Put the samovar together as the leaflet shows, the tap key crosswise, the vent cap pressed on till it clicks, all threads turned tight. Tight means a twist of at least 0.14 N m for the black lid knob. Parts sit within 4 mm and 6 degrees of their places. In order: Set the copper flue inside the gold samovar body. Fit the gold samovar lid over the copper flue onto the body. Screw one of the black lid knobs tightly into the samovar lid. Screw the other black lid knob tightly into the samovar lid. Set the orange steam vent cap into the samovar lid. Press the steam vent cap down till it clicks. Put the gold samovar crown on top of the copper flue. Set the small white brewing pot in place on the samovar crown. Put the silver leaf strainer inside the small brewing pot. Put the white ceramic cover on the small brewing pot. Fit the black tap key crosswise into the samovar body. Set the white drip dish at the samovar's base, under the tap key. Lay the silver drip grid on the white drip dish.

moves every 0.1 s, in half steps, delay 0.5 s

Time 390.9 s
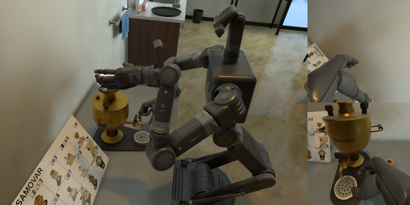C536 R499699486481577439404499528029t515517625i515578626m507543574r490540566l479539559e539668586 L465601436434524572574501567096t515512623i521394624m504394625r487393622l472396602e514664394

hold
hold
hold
hold
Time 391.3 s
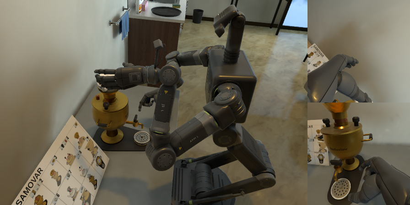C536 R500692492482577439404499528050t515502625i515591626m507543574r490540566l479539559e540664592 L465600436434524572574501567096t515512623i521394624m504394625r487393622l472396602e514664394

hold
hold
hold
hold
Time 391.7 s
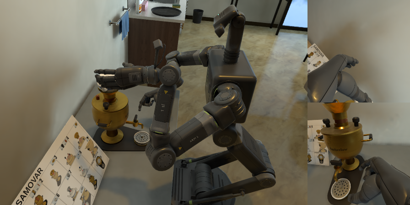C536 R500692492482577439404499528051t515502625i515591626m507543574r490540566l479539559e540663592 L465601436434524572574501567096t515512623i521394624m504394625r487393622l472396602e514664394

hold
hold
hold
hold
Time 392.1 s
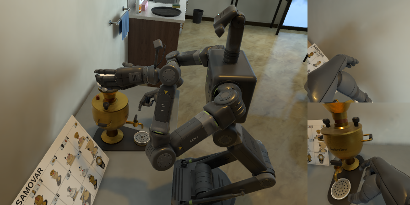C536 R500692492482577439404499528051t515502625i515591626m507543574r490540566l479539559e540664592 L465601436434524572574501567096t515512623i521394624m504394625r487393622l472396602e514664394

done
